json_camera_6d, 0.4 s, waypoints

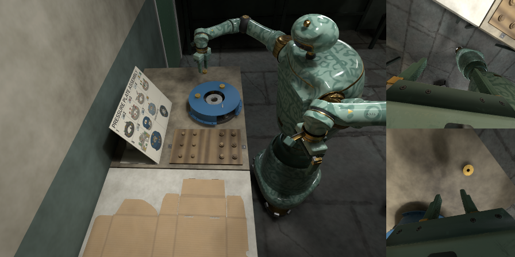R 62 -369 1447, 8 66 75, 64 -61 47, 46. L 373 98 809, 8 65 75, -14 -74 66, 110. Base. Camera 925, -8 -65 -75
{"right": {"position": [0.062, -0.369, 1.447], "rotation": [-0.763, -0.442, 0.471, 0.641, -0.611, 0.465], "gripper": 0.046}, "left": {"position": [0.373, 0.098, 0.809], "rotation": [-0.986, 0.162, -0.032, -0.143, -0.740, 0.657], "gripper": 0.110}, "base": [0.000, 0.000, 0.000]}

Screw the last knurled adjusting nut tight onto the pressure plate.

{"right": {"position": [0.073, -0.401, 1.508], "rotation": [-0.953, -0.169, 0.252, 0.291, -0.743, 0.602], "gripper": 0.046}, "left": {"position": [0.372, 0.098, 0.809], "rotation": [-0.986, 0.162, -0.032, -0.143, -0.740, 0.658], "gripper": 0.110}, "base": [0.000, 0.000, 0.000]}
